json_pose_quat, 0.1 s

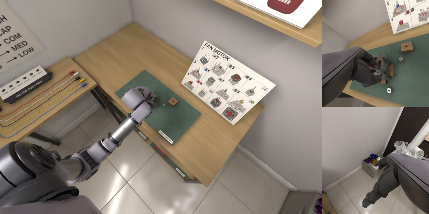R 403 -362 246, 31 13 -94, 38 -92 0, 96, tips 15 -12 123, 26 105 124, 5 106 125, -16 106 122, -40 102 103. L 448 380 108, 0 0 -100, -85 -52 0, 9, tips 15 -29 124, 22 -63 125, 5 -43 74, -11 -40 66, -27 -38 59. Base. Head 43 63. Camera 206 43 833, 33 31 -89, 68 -73 0
{"right": {"position": [0.403, -0.362, 0.246], "rotation": [0.035, -0.966, -0.193, -0.168], "gripper": 0.096, "thumb": [0.015, -0.012, 0.123], "index": [0.026, 0.105, 0.124], "middle": [0.005, 0.106, 0.125], "ring": [-0.016, 0.106, 0.122], "little": [-0.040, 0.102, 0.103]}, "left": {"position": [0.448, 0.380, 0.108], "rotation": [0.002, -0.872, 0.490, -0.002], "gripper": 0.009, "thumb": [0.015, -0.029, 0.124], "index": [0.022, -0.063, 0.125], "middle": [0.005, -0.043, 0.074], "ring": [-0.011, -0.040, 0.066], "little": [-0.027, -0.038, 0.059]}, "base": [0.000, 0.000, 0.000], "head": [0.754, 1.101]}

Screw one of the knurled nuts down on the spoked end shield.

{"left": {"position": [0.448, 0.379, 0.108], "rotation": [0.026, -0.865, 0.501, 0.018], "gripper": 0.010, "thumb": [0.015, -0.028, 0.124], "index": [0.022, -0.064, 0.125], "ring": [-0.011, -0.040, 0.065]}}
